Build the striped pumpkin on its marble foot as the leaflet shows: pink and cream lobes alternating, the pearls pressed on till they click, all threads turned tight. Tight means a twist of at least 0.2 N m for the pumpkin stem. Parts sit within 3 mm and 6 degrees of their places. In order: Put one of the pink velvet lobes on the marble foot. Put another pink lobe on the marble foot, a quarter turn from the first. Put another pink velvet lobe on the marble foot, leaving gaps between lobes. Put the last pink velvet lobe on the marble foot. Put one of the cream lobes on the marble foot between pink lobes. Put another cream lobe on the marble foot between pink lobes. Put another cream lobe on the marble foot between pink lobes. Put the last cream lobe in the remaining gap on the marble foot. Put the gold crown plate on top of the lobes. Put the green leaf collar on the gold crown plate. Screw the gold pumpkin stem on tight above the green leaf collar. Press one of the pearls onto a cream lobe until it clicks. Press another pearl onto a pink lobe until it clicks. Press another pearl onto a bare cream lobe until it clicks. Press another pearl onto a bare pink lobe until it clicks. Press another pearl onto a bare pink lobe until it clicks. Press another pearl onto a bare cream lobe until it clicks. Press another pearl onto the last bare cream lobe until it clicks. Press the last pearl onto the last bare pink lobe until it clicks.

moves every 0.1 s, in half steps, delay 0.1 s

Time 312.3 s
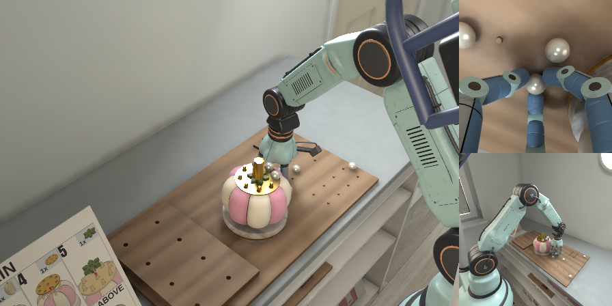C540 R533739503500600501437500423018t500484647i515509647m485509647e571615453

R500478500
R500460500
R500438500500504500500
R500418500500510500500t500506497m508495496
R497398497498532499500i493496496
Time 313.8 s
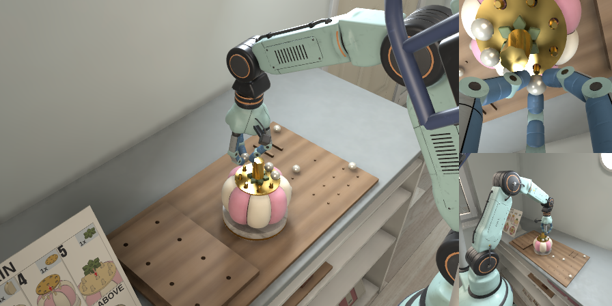C540 R512701482500600500401500516016t500485646i514508646m486509646e575602433

hold
hold
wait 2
R500504500500502500500
R501508498
R501510498
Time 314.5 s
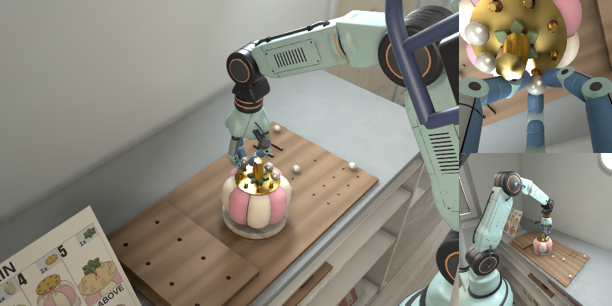C540 R512703482500600500401500516016t500485646i514508646m486509646e574602434

R500510500
R500510500
R500510500
hold
hold
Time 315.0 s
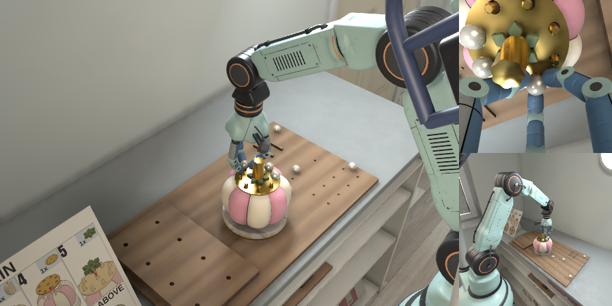C540 R512706482500600500401500517016t500485646i514508646m485509646e573603434

hold
R500498500t500504498i495497498m506497497
Rt500499500i499500500m501500500
R501496498t500498500i502501500m498501500
R500494500500498500500t500496500i504502500m497502500
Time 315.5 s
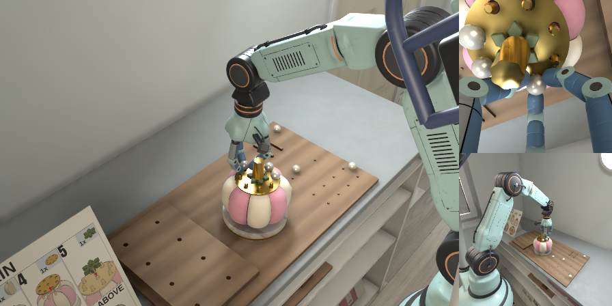C540 R512706482500600500401500517018t500484646i514509647m485509647e573603434

R500492500500492500500t500496500m497502500
R498488501500484500500t500496500m498501500
R496486501500474500500t500497500
R496488501500468500500
R498494501500478500500i501500500
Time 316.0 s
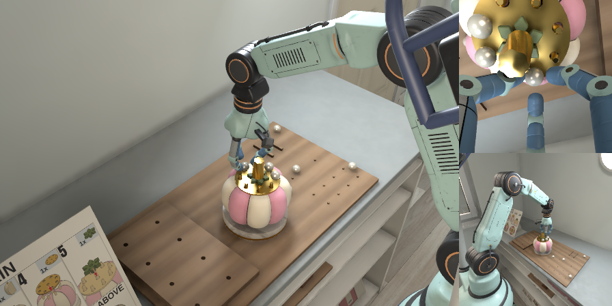C540 R512702482500600500400500498027t500479646i518511646m482511647e574602434

hold
R500500500500498500500
hold
hold
Rt500505500i495497500m505497500
R502502501t500504500i497499499m503498499
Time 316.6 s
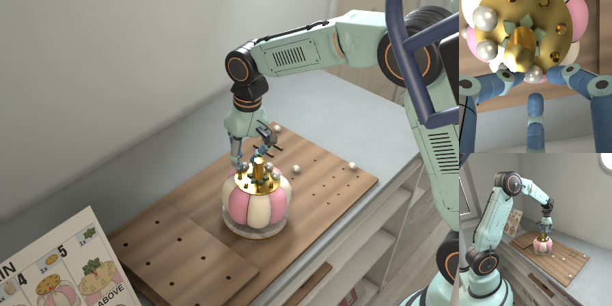C540 R512702482500600500400500494027t500479646i519511646m482511647e574602434

R502504499t500509496i488493494m513493494
R502506499t500504500i496498500m505497500
R500506500t500503501i499499501m502499501
R499508502i501501503m499500503
R500510500t500503501i498499501m501499501
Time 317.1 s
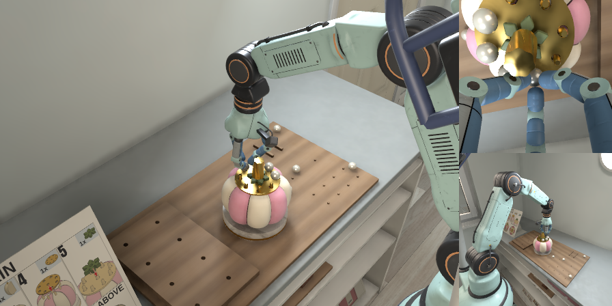C540 R512703482500600500400500494011t500486646i512507645m489506646e574602434

R500512500t500504498i496497498m505497497
R500512500t500505497i494496496m507496496
R500516500i495497497
R499518498i496498498
R499522498t500503499m506495497
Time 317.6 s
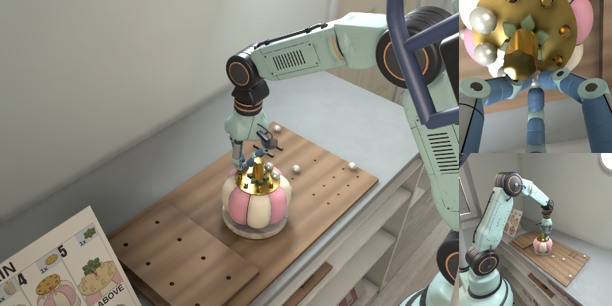C540 R512705482500600500400500494008t500488645i510506645m490507646e573603434

R501524498
R498500499t500504499m506496497
R498500499
R498504499500500500500
Rm505497498
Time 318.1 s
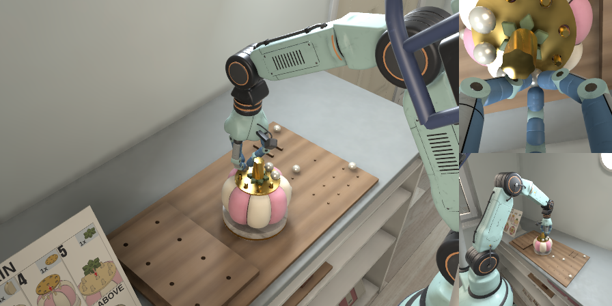C540 R512705482500600500400500494008t500487646i510505645m490506645e573603434

hold
hold
R501484498t500503499i498499499m503498499
R501462498t500501500i499500500m501500500
R504438501500494500500t500493501i506503501m494504501
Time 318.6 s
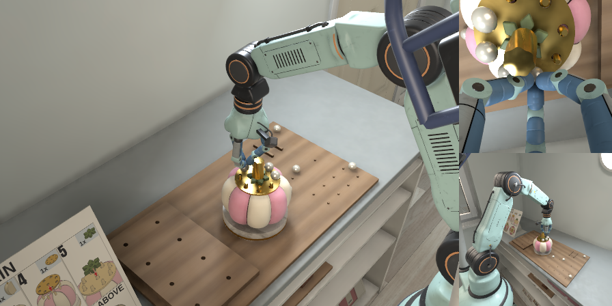C540 R512702482500600500400500494003t500490645i508505644m492504645e574602434

R515430506500488500500t500484502i514508502m485508502
R547458524500480500500t500486501m486508501
R582498540498472499500
R594534548498466499500t500496500i505503501
R593556547501464498500
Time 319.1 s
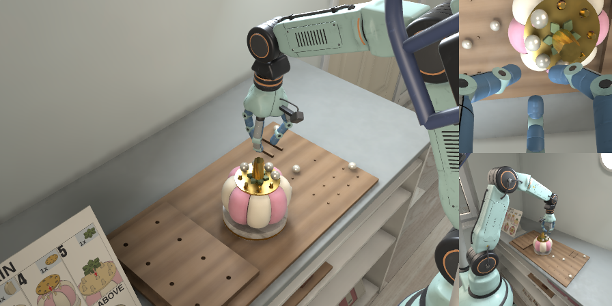C540 R524693488499600500403499477034t500474647i521512646m478513646e581598431

R578578539502462499500
R562592530502462499500
R538602519501468498500
R516604509501476498500
R506596502502486499500
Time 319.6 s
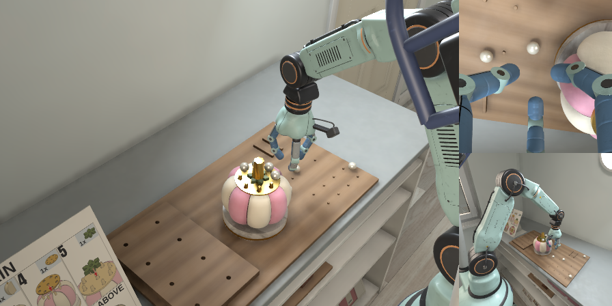C540 R541717497500600499416500447037t500473647i523513647m477513646e582601439

R502576501502494501500
R500556500
R500538500
R501520498
hold
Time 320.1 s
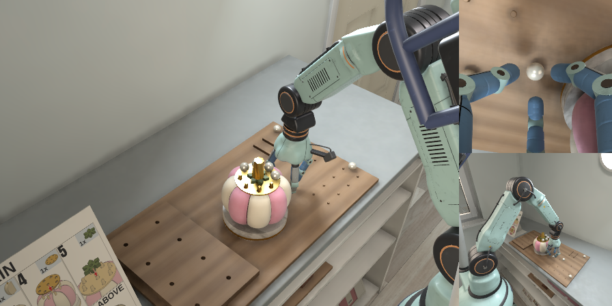C540 R541733497500600500418500443037t500473647i523513647m477513646e576608447

hold
hold
R500510500t500505500i496498500m503498500
R500520500
R498524499t500505500i495497500m503498500
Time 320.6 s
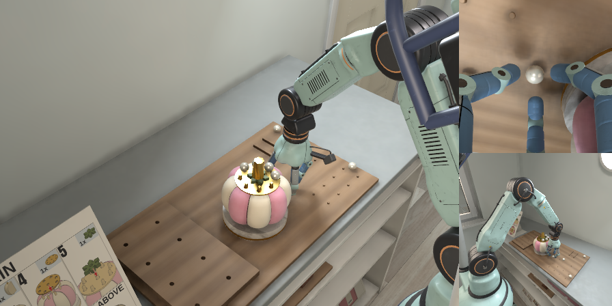C540 R541736497500600500418500443032t500477647i521512647m479512646e576609449

R498522499t500505500i495497500m503498500
R500514500t500505500i495497500m503498500
Rt500505500i495497500m503498501
Rt500505500i495497500m504498501
R500500500t500505500i495497500m504498500
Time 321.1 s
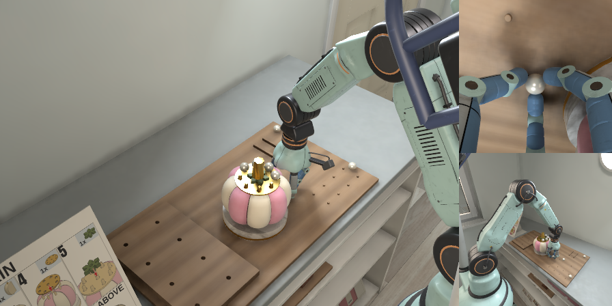C540 R541739497500600500418500443020t500483647i515509647m483510647e574610450

Rt500500499i500500499m505497500
Rt500503499i497498498m503498499
R500498500t500506497i492495496m507496497
R500494500t500510496i488493494m510494494
R500478500t500508496i490494495m508495495
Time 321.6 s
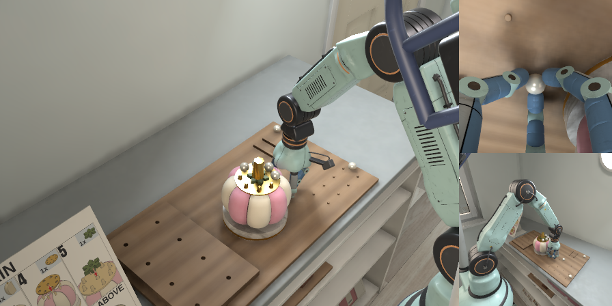C540 R541738497500600500418500443017t500484647i514508647m485509647e574610450

R500460500
R500438500500504500500t500507497
R500418500500512500500
R497396495500530500500
R494386486498548499500t500509497i490493495m509495496
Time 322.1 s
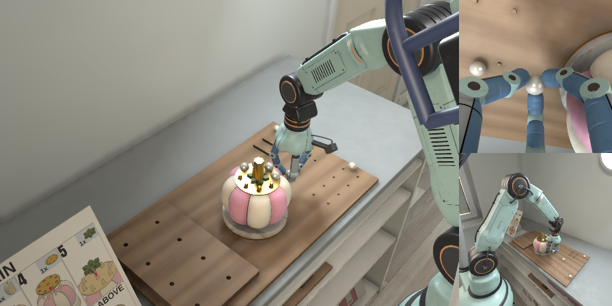C540 R541722497500600501414500449017t500484647i513508647m485509646e579604444

R477400456498562499500t500510496i489492494m510494495
R459422424498570499500m511494495
R448440404498568499500t500510495
R449454402498562499500
R457480419498548499500i489491493
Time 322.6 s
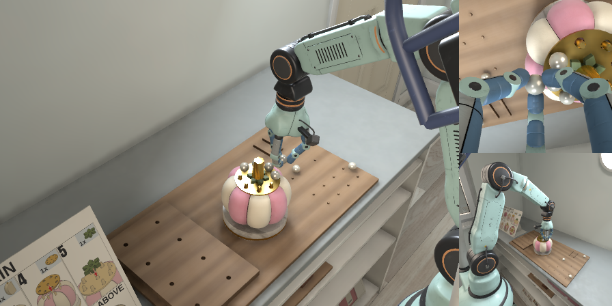C540 R532700479500600501400500505016t500485647i513508647m485509647e587595427

R468504439498534499500
R483524466498518499500
R495530490
R500520500
R500506500
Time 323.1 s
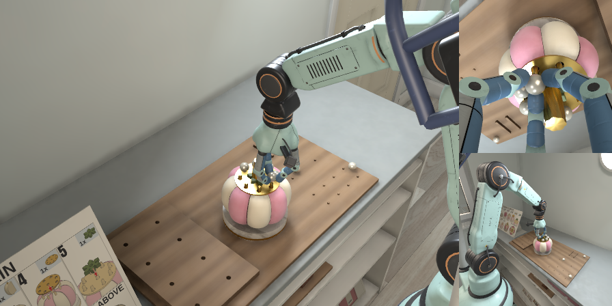C540 R527702469501600501403500526016t500485647i513508647m485509647e586594424

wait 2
R500502500
R500504500
R502506501t500507497i493493496m507495496
R502508501
R500510500
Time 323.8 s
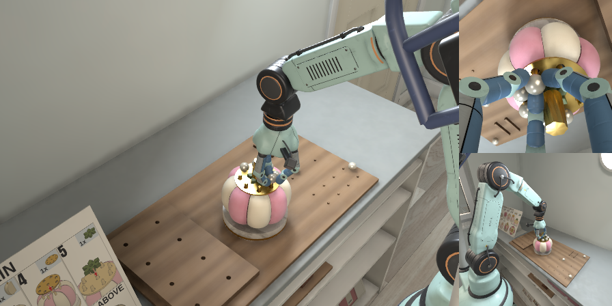C540 R527703469500600500403500526016t500484647i513508647m485509647e586595424

R500512500
R500512500
hold
hold
hold
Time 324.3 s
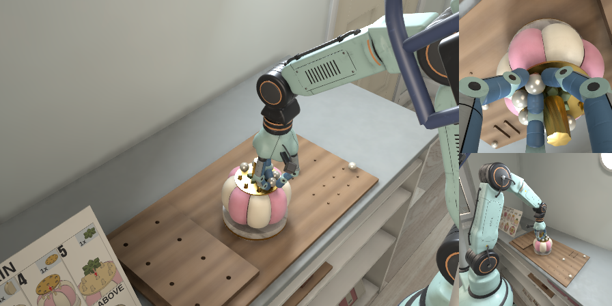C540 R527706469500600500403500526016t500484647i514507647m485509646e585595425

Rt500504498i496497498m503498498
R500498500t500499500i499500500m501500500
R500496500t500498500i502501500m498501500
R500494500t500496500i504502500m496502500
R500492500500506500500t500495500i505503500m495503500
R498488501500516500500i505503499m496502500
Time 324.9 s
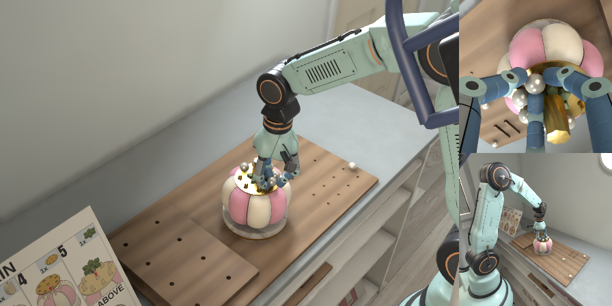C540 R527705469500600500403500526021t500481647i516509647m484510646e585595425

R498488501500526500500i502502499m499501500
R498488501500530500500t500500499
R499492502499522502500
hold
hold
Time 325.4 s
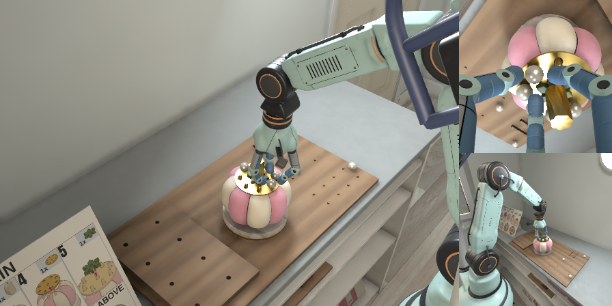C540 R527702469500600500410500545029t500478647i519511646m481512646e586594424

hold
Rt500511500i491494500m510494500
R501502498
R501504498t500503500i497498500m503498500
R501506498t500507497i491495496m509494495
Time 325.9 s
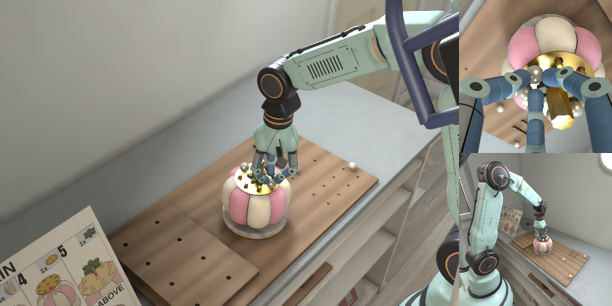C540 R527703469499600500411499545012t500487647i513507647m488507647e586594424

R498508499t500502500i497499500m502499500
R498510499499500498500t500507497i492495496m509495496
R500510500t500508496i490494494m511494494
R500514500t500503498i496497497m506497497
R500518500t500502499i497498498m504498498
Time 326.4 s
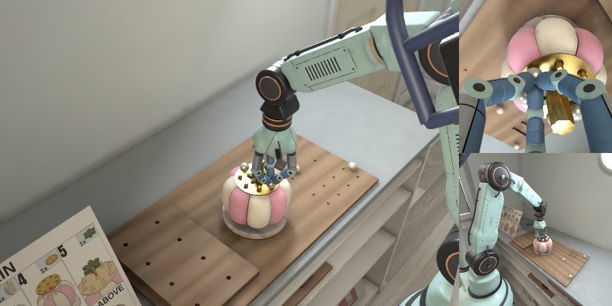C540 R526704469500600500411500545004t500490645i509505645m491505645e585595425

R501522498
R500500500500500500500
hold
hold
hold
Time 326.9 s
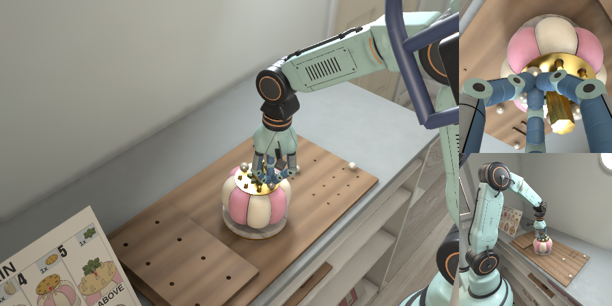C540 R526704469500600500411500545002t500490645i508504644m492504644e585595424

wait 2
R501484498i498499499
R501460498t500497500i502502500m499501500
R500436500500504500500t500488502i510506502m490506502
R504430509500508500500t500483502i515509503m485509502
R517462542500516500500m486508502
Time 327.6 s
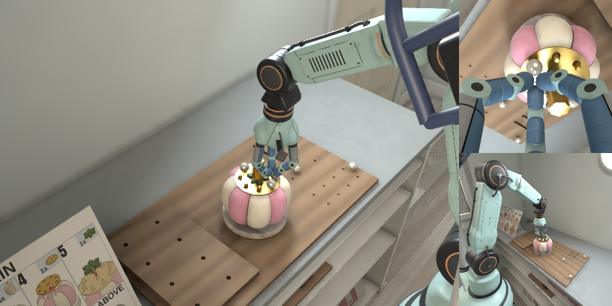C540 R527696469500600500411500546007t500487645i510506644m491505645e588593422

R531506573499524498500i509505501
R538540592499530498500i504502500
R541556595500532500500
R543562596502534501500
R542564593502536499500
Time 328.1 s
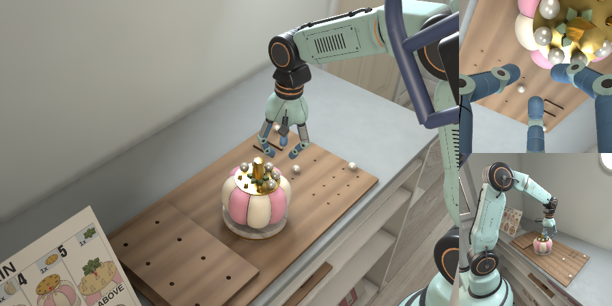C540 R536699490500600499426501567037t500474646i523513646m477513647e585598433

R542566593502536499500
R541568591502534499500
R536574583502530499500
R530578569502524501500
R519576541502516501500
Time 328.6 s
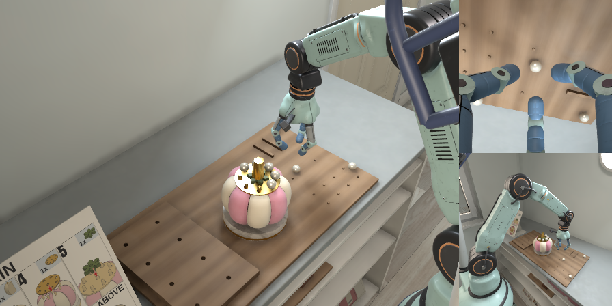C540 R545716512501600499448502585037t500474646i523513646m477513647e581606449

R508570517502510499500
R501556502
R500538500502502501500
R501520498
hold
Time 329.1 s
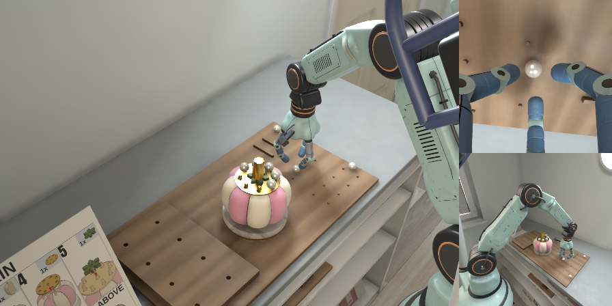C540 R548732517501600499455501590037t500474646i523513646m477513647e578614458

hold
hold
R501510498t500505500i496498500m504497500
R501522498
R501526498i496498500m504497500
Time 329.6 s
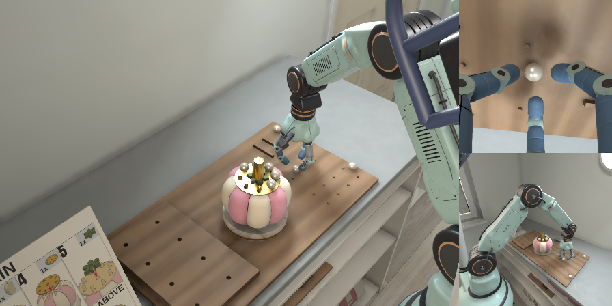C540 R548734517501600500456501590036t500474646i523513646m478513647e578615458

R500522500t500505500i496498500m505498500
R500514500i496498500m504498500
R500506500t500505500i496498500m505498500
Rt500505500i496498500m504497500
Rt500505500i496498500m505497500
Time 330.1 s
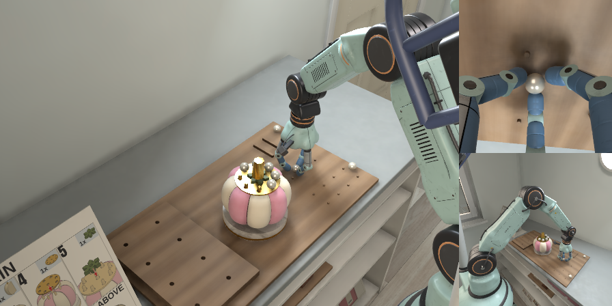C540 R548739517501600500455501590020t500483647i516509646m485509647e577617460

Rt500499500i496498500m500499500
Rt500502499i498498499m504497498
R500498500t500506497i494496496m508495495
R500494500t500508497i493496496m509495495
R500480500
R500464500
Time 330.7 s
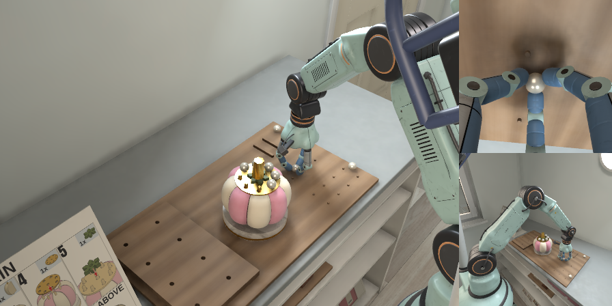C540 R548738517501600500455501590017t500484647i514508646m486508647e577617460

R500446500500502500500
R497430497
R489414488500506500500
R476408474500510500500
R456416452498514499500t500507497i492495496m508494496
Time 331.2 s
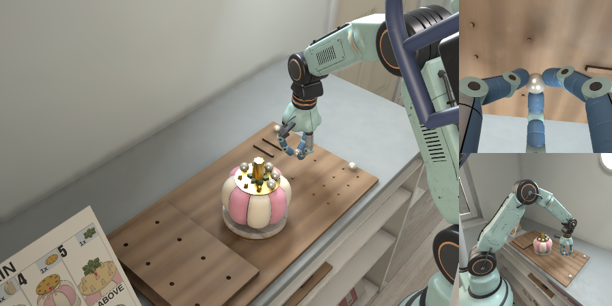C540 R547722516500600500458500591016t500484647i514508646m486509647e580609453

R438432432498514499500t500508496i491495495m509493495
R428440425498516499500t500509495i490494494m510492494
R428442423498518499500i490494495
R428442423500518500500t500509496m511493494
R428440423500516500500
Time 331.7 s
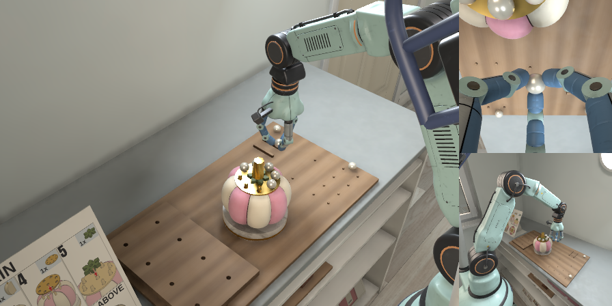C540 R531702499501600500471500596016t500484646i514508646m486508646e580601438

R430442424498516499500
R430448426498516501500
R439482437498512501500
R454518451498510499500
R472548473t500508497i492494496m509494496
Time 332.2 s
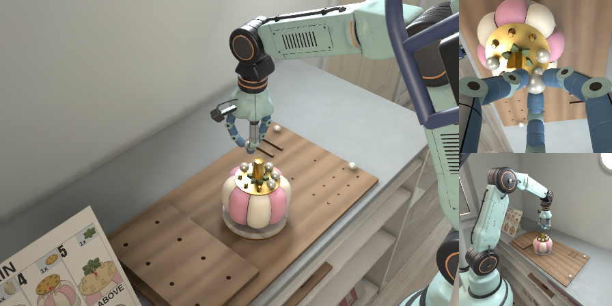C540 R513690478501600500485500599016t500484646i514508646m486508646e578599429

R492560491499504502500t500507497i494495496m508495496
R500552500i494495497m507495496
R502536501i493495496m508494495
R500518500i494496497m507495496
Rt500507497
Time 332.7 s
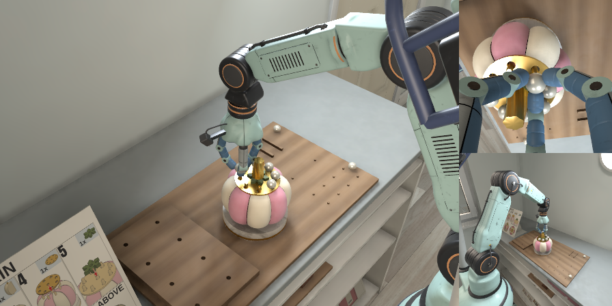C540 R509703475501600500489500599016t500484647i514508646m486508646e574601431

Rm507495497
Ri493496497
R502502501
R504504501
R506506502
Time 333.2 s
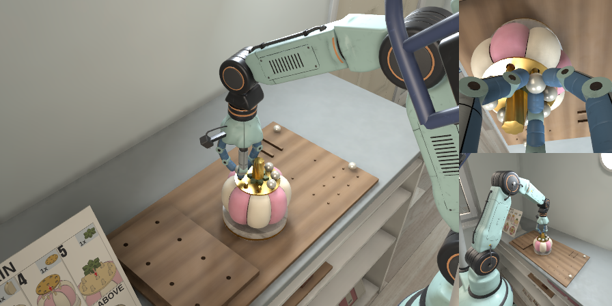C540 R509703475500600500489500599017t500484647i514508646m486508647e574601431

R504506501
hold
R499504502
R499508502
R500510500
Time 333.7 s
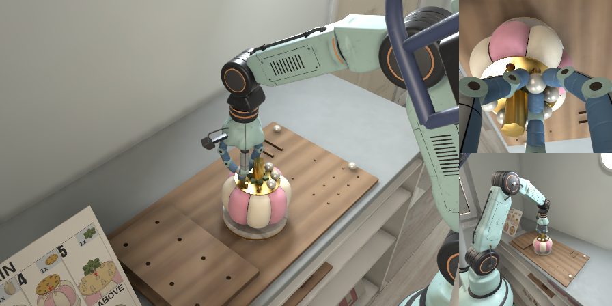C540 R510704475500600500489500599017t500484647i514508646m486508647e574602432

R500512500t500508497i492495496m508494496
Rt500507497i493495497m507494496
Rt500508496i492495496
R502504501t500509495i491495495m508494496
Rt500510495i489494494
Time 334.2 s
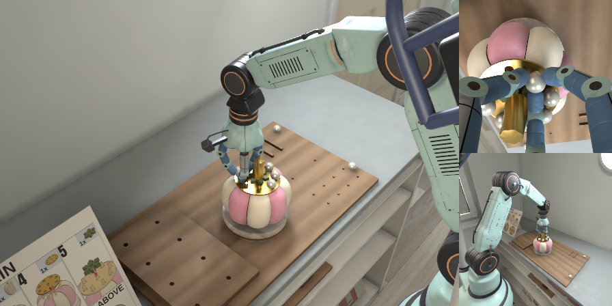C540 R510706475500600500489500599016t500484647i515507646m487508646e573602432

Rt500509496i491495495m507495496
Rt500504499i496498499m503498499
R500502500t500499500i501500500m499500500
R500500500t500497500i503502500m497501500
R500498500t500496500i504503500m495502500
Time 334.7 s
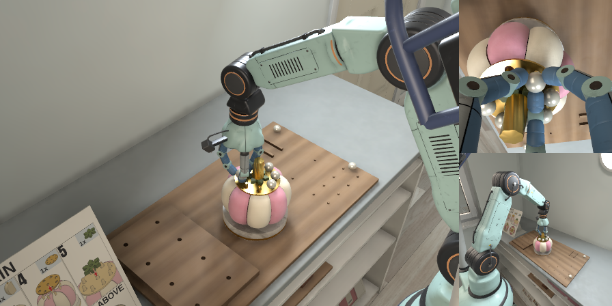C540 R510706475500600500489500599017t500483647i516507647m487508646e573602432

R499494502500494500500
R499488502500488500500i502501500m496502501
R499486502500478500500t500499500i500501500m498502501
R498486499500468500500
R498492499500474500500i500501500m499501500
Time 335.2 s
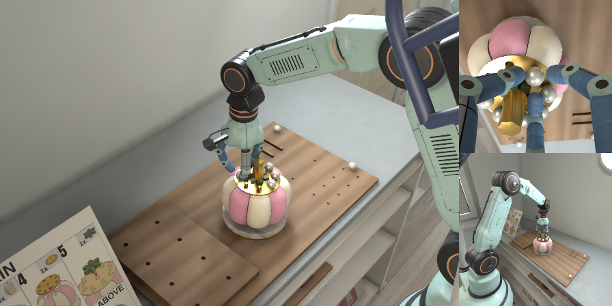C540 R510704475501600500480500598026t500479647i519510646m482510646e574602432

hold
hold
Rt500505499i497499500m503498500
Rt500506499i490495500m509495500
Rt500506500
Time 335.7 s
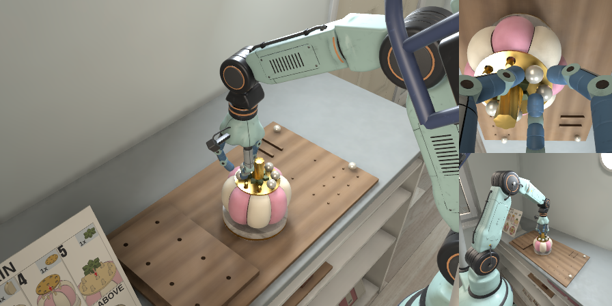C540 R509703475501600500468500595027t500479647i519511646m482511646e574601431

Rt500504500i495497500m504498500
Rt500504501i497498500m503498500
Rt500501499i498498499m502499499
Rt500505497i491495496m508495496
Rt500502499i497498499m502499499
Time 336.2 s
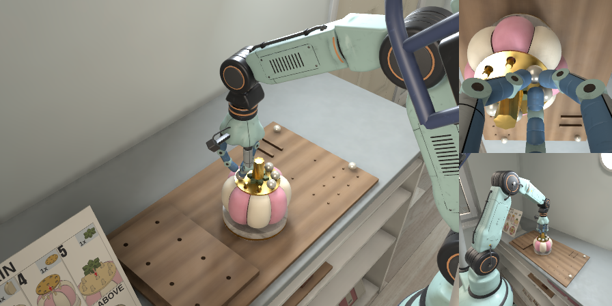C540 R510703475501600500469500595009t500487647i510506647m490506647e574601431

Rt500506498i493496496m506496497
Rt500509497i490495494m510495494
R500502500t500509496i489494493m511494493
R500504500t500497501i502501501m498502501
R500506500t500497502i504502502m497502502
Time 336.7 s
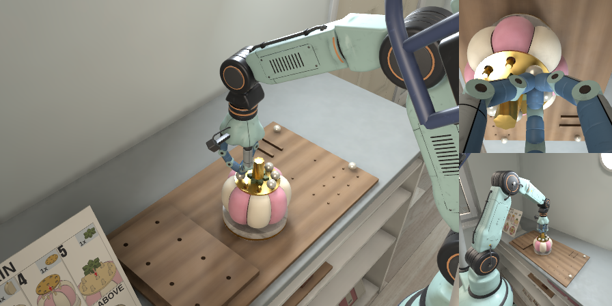C540 R509703475501600500469500595000t500492645i506503644m494503644e574601431

R500508500
R501510498499500502500
R500512500i502502501m499501501
R500516500
R500518500
